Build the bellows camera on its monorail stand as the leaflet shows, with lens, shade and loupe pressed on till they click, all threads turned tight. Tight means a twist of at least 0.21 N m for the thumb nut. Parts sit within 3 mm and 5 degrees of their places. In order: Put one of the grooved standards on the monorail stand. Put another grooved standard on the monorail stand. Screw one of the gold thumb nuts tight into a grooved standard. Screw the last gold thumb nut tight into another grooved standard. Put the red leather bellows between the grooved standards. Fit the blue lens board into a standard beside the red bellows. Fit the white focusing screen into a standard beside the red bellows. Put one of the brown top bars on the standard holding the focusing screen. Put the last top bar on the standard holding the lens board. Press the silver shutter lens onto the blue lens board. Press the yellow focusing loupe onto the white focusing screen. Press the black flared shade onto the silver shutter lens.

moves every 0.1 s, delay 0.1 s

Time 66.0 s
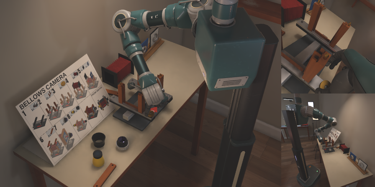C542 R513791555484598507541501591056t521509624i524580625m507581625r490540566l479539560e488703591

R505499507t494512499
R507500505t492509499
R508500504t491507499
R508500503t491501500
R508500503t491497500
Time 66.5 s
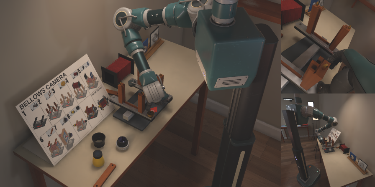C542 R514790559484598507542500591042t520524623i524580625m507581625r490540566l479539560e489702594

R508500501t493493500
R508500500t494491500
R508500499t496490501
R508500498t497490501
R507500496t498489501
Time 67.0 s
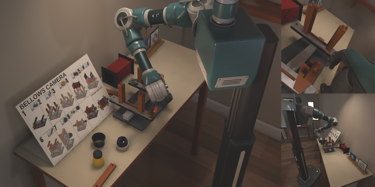C542 R517790560484598507542500591044t513522623i524580625m507581625r490540566l479539560e490703595

R506500494t498489500
R505500493t499488500
R505500492t497487500
R503500491t496485500
R501499499500500500500t495484500
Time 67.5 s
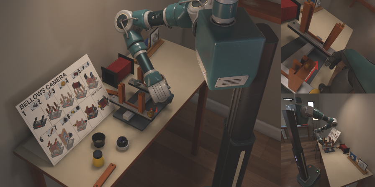C542 R520791559484598508542500591046t517520624i524580625m507581625r490540566l479539560e490705593

Rt494482500
Rt494481499
Rt495483499
R501500496t495483499
Rt495482499
Rt497485500i500498500m500499500
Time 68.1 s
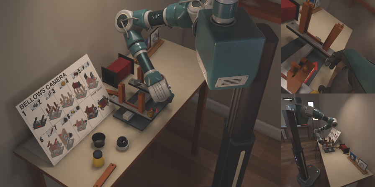C542 R520790560485598508543499590049t515516624i524580625m507581625r490540566l479539560e490705594

R501495498498498500500t499496500i500496500m500496500
R502490500498497500500t499498500
R497488493498489500500t500501500
R490492483499480499500
R484497473499474498500t501508500i499496500m500497500r500501498l500500498
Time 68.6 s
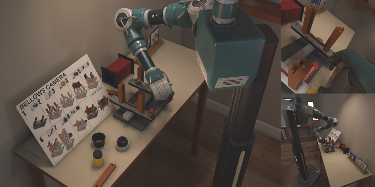C542 R520788559484599505537501593047t514514624i524577625m507577625r490540566l479539560e490703594

R483500471500473498500t500500501i499500500m499500500r499500500l501500500
R487507478500480499500t500500501i500501500
R493514488500488500500t500498500m500501500r500500501l500500501
R499513496
hold
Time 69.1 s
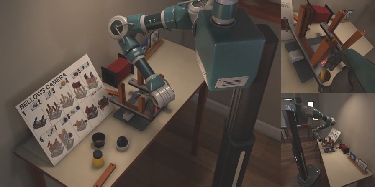C542 R512791548486599499500501600044t515517625i524576625m506576625r490540566l479539560e484704581

R501500499500500500500
hold
hold
R501500500501501500500t500502500
R502500501t500507499i500497500m500497500r500500499l500500499
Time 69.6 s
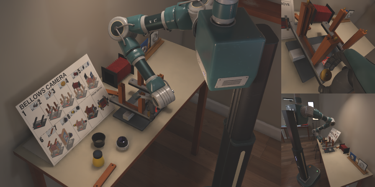C542 R512791548486599499500501600044t515517624i524576625m506576625r490540566l479539560e484705580

Rt500503500i500498500m500498500r499500500l501500500
R502500500501500500500t500504500i500495500m500495500r499500500
Rt500503500i500495500m500495500r500500501
hold
Rt500503500i500495500m500495500
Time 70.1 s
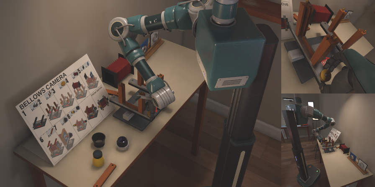C542 R513791548486599500501500600032t515523624i524571625m506570625r490540566l479539560e484705580

Rt500503500i500496500m500495500
Rt500503500i500495500m500495500
Rt500504500i500501500m500500501
Rm500501500
Rt500505499i499495499m500496499r500500499l500500499
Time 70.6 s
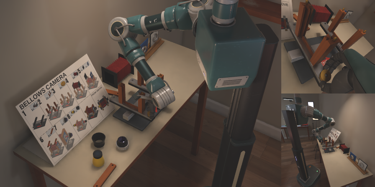C542 R513791548486599500501500600026t515527624i524568626m506567626r490540567l479539560e484705580

Rt501514496i499489498m499490496r500500497l500500498
Rt502521493i498486496m499486494l500500497
Rm499488495r500500497l501500497
Rt502522492i498487496m500488495r500500497
R501499499r500500497l501501497
Rt502523492m500487495r500500497
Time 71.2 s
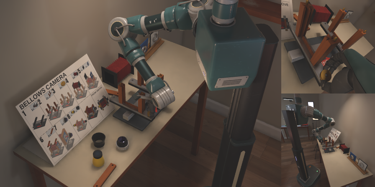C542 R513791548486599500501500600021t515529624i524566625m505565625r490540563l479539557e484705580

Ri498486496r500500497l500500498
R501499499500504500500t502524492r500501497l500500498
R501499499500511500500t503525491
R501500498500516500500m500487495r500501498l500501498
R501500498500518500500
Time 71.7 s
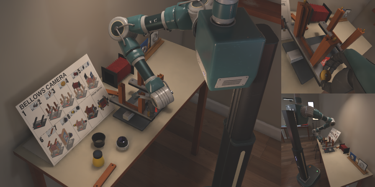C542 R513791548487599501504500600021t515529624i524565625m506564625r490540558l479540553e485705581

R501499498500519500500
R501499499500519500500r499501499l500501499
R501500499500518501500
R501500499500518501500
R501499499500518500500r500502499
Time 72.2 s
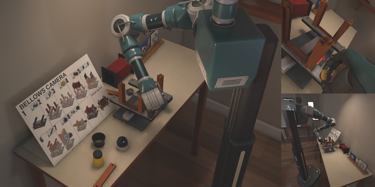C542 R513791548487599505538500593021t514529624i525565625m506565625r490542556l478541551e487706586

R501499499500519500500e503497510
R501500499500519500500
R501500498500518500500
R501499499500518500500t506525491m499486494
R501499499500518500500
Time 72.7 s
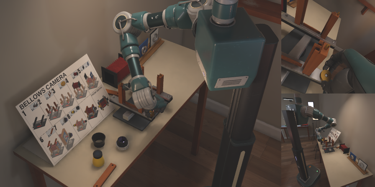C542 R512791548490599509563500578021t513529624i525565625m507565625r490543556l478541551e489706590

R501500499500519500500t508525491
R501500499500519500500
R501500499500519500500
R501499499500518501500t510525491i497486496
R501499499500518501500
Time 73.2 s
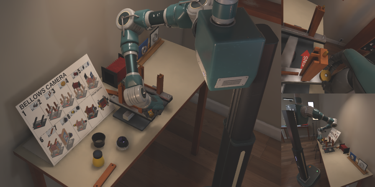C542 R512791548494599512586499552020t511529624i525565625m506564625r490543556l478541551e492706596

R501500499500519500500
R501500499500517500500t512525490
R501500500500512500500
R501500500500508500500t514526491i496486495
R501499500500507500500
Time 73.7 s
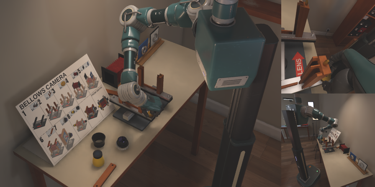C542 R512791548497599513596500526020t510529623i525564626m506563625r490543556l478541551e495706601

R501499500500507500500
R501500500500507500500
R501500500500507500500t516526490
R501500500500507501500
R501500499500498500500
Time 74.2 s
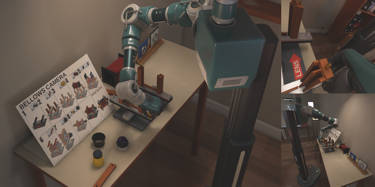C542 R512791548498599513599499517020t510529624i524565625m506563625r490543556l478541551e497705603

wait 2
Rt507527490m499488495
hold
Rt504515496i498492498m500493498
Rt501501500i500499500m501499500
Rt501499500i500501500m501501500
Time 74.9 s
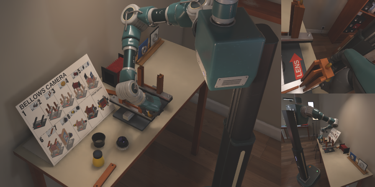C542 R512791548498599513598499518022t517527624i524565626m506564625r490543556l478541551e497705603

Rt501499500i500502500m500501500
Rt501499500i500502500m500502500
Rt501498500i500502500m500503500
Rt499493500i500507500m500507500r500499502l500499501
Rt498495500i499506500r500498506l500498505
Rr500498504l500499504
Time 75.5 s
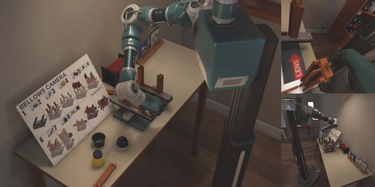C542 R512791548498599513598499518031t518523624i524570626m506569625r490543556l478541551e497705603

Rt498500500m500502500r500497504l501499506
Rr500498504
Ri500499500l501499504
Rl500500502
Rr500500502
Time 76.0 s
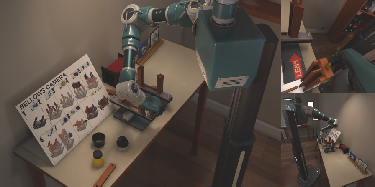C542 R512791548498599513598499518038t515520624i523574626m506573625r490539563l479539558e497705603

hold
Rr500501501
Rr500501501e507507504
Re515516507
Re521522508
Re522522507
Re522522505
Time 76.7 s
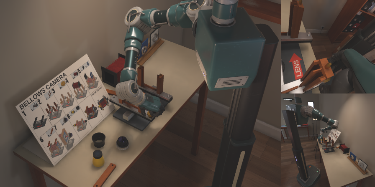C542 R512791548499599513598499518038t515520624i523573626m506573625r490540566l478539559e501711605

Re521522504
Re522522503
Re522521501
R502499499e522520499
R502500499e515514499
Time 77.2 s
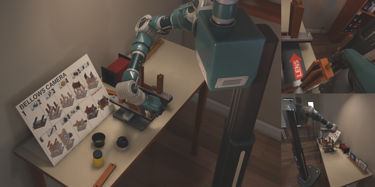C542 R512791548499599513598499517038t515520624i523573626m506573625r490540566l478539559e512722606

hold
hold
hold
R501490499e494492503
R500479499e488484506
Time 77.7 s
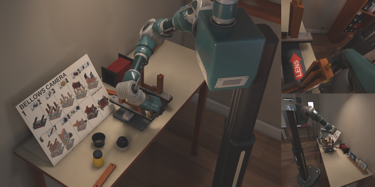C542 R512791548498599513598499517038t515520624i523573626m506573625r490540566l478539559e516725606

R498466499500503500500e483474509
R496457499500506500500t500498500i500502500m500502500e486473511
R493448499500512500500t500497500i500503500m500503500
R491442498500518500500
R489438497500522500500
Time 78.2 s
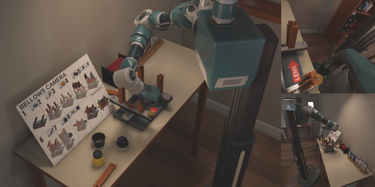C542 R510774548499599513600500510041t515519624i523575626m506575625r490540566l478539559e510715611

R488436497500523500500
R488435497499523500500
R488435498499524500500
R488435502499525500500
R487436507500526500500
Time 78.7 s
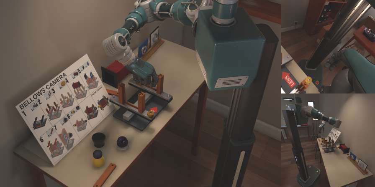C542 R505742547504599511596500472043t515518624i523576626m506576625r490540566l478539559e510702618

R486439517500528500500
R486444527499530500500
R486453540499530501500
R488463551500529501500
R489476559500527501500
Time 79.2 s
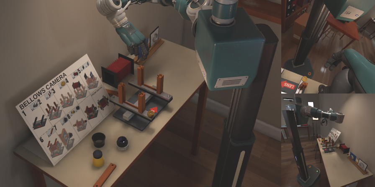C542 R498716555508599508575499434043t515518624i523576626m506576625r490540566l478539559e521685631

R491487562500525501500
R492497564500522501500
R493501564500520501500
R494504564501519501500e538474502
R494505564501519501500e530481500
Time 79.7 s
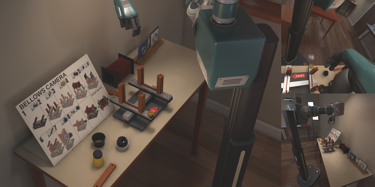C542 R493708586509600503540499409043t515518624i523576626m506576625r490540566l478539559e550666640

R494505564501519501500e521486499
R494506564501519501500e516490499
R495511563501522501500
R495516561501526501500
R496524557501530500500
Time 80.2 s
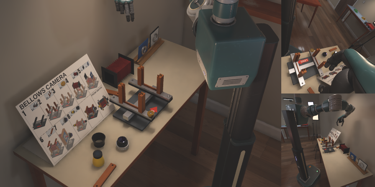C542 R489711618508600500508499400043t515518624i523576626m506576625r490540566l478539559e561659639

R496531552502533501500
R497537543502536501500
R498540535502537501500
R499543526502536501500
R499545520502536501500e505502500
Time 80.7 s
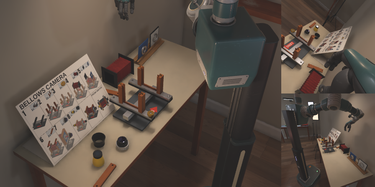C542 R487727647507600496448500415043t515518624i523576626m506576625r490540566l478539559e565656639

R500548514502537501500e505503500
R500549510502537501500e502505501
R500551506502537500500
R499551504502537501500
R499552502502537501500
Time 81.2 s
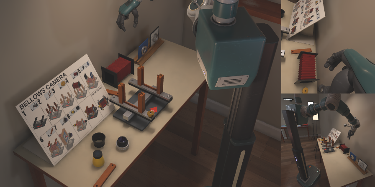C542 R487748655504600496410502456043t515518624i523576626m506576625r490540566l478539559e567656639

R499552502502537501500
R500552502502537500500
R500552502501537500500
R499551502502537501500
R498551502502537501500
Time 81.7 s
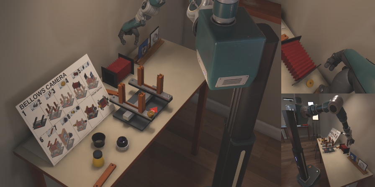C542 R487777659502600497403502525043t515518624i523576626m506576625r490540566l478539559e558663640

R499550501502536501500
R499549501501535500500
R499540500501529500500
R499530499501521500500
R499515497501512501500
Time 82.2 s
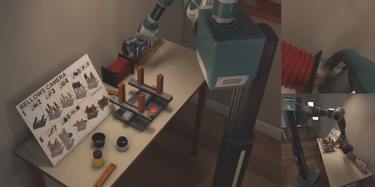C542 R487801662500600499434501575043t515518624i523576626m506576625r490540566l478539559e542679639

R500506497
hold
hold
R500499498
hold
hold
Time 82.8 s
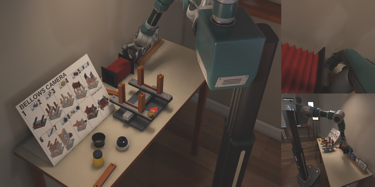C542 R487805662500600500442500582043t515518624i523576626m506576625r490540566l478539559e539683637

R500499498
hold
hold
R500499499
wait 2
R501492499
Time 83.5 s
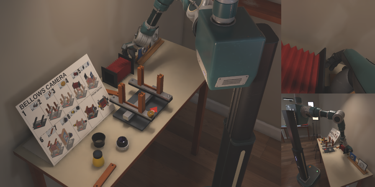C542 R486805662500600500442500582043t515518624i523576626m506576625r490540566l478539559e539683637

R501484499
R502475499
R502471499
R501473499
R501479499
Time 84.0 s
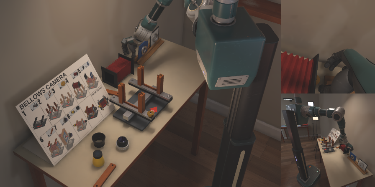C542 R486795662499600500442500582043t515518624i523576626m506576625r490540566l478539559e544677639

R501488499
hold
hold
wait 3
R502500499
hold
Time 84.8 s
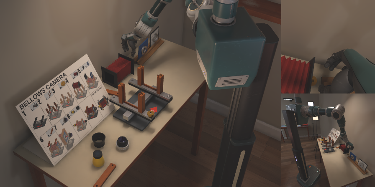C542 R486791662500600500442500582043t515518624i523576626m506576625r490540566l478539559e548674640

hold
hold
R501504499t500502500i500498500m500498500
R501510499
R500515499
R500516499
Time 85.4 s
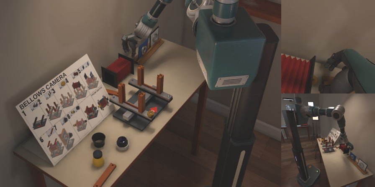C542 R487792662500600500442500582042t515518624i523575626m506575625r490540566l478539559e546675639

R501516499
R501516499
R500516500
R501516499
R501516499
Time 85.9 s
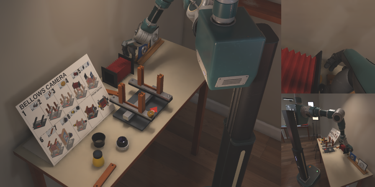C542 R486802662500600500442500582040t515519624i523574626m506574625r490540566l478539559e541681638

R501516499
R500516499
R500515499
R501514500501500499500
R501513499
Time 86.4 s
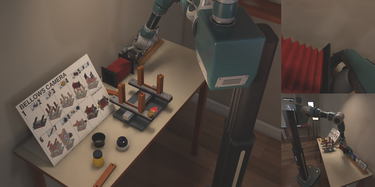C542 R486810662500600499442500582040t515519624i523574626m506574625r490540566l478539559e536687636

R501508499
hold
hold
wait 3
R500498499
hold
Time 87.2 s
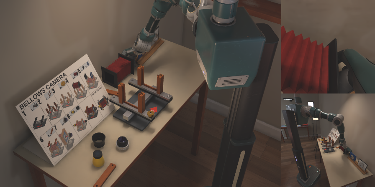C542 R486814662501600500442500582039t515519624i523574626m506574625r490540566l478539559e534690635

hold
R501499500
hold
hold
R501500499t500502500i500498500m500499500
Rt500507499i500495499m500497499r500500498l501500499
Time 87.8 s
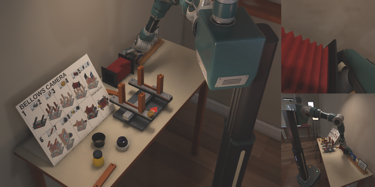C542 R486814662501600500442500582039t515519624i523574626m506574625r490540566l478539559e534690635

R501500499t500504500i500494500m500495500r499500500l501500500
Rt500504500i500494500m500495500r500500501
Rt500503500i500495500m500496500r500500501l500500501
Rt500504500i500494500m500495500
Rt500504500i500497500m500495500
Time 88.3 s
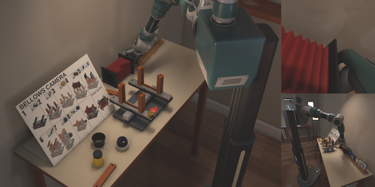C542 R486814662501600500442500582027t515525624i523566626m506568625r490540566l479539560e534691635

Rt500499500i500499499m500496500
Rt500502500i500497499m501500500
Rt500508498i500494499m500498499r500500499l500500499
Rt501514497i499492499m500496498r500500497l500500497
Rt501516496i499492498m499494498l501500497
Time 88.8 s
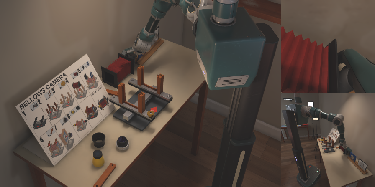C542 R486814662501600500442500582024t515526624i524564626m506565625r490540566l479539559e534690635

Rr500500497
Rt502515496i499491497m500493498r500500497l501501497
hold
Rr500500497l500500498
Ri498492498r500500497l500500498
hold
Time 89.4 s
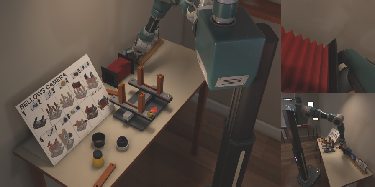C542 R486814662501600500442500582022t515527624i525563626m506564625r490540561l479540555e534691635

Rr500501498l500501498e507506501
hold
Re510506501
R500499499r500501499l500501499e509506501
Re510507501
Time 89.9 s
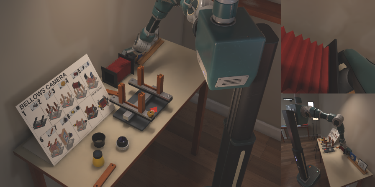C542 R486814662501600500442500582022t515527624i524564626m506564625r490541558l479541552e537692635

Re509508501
Rr499501499
Re509507500
Re511509500
Re513509499
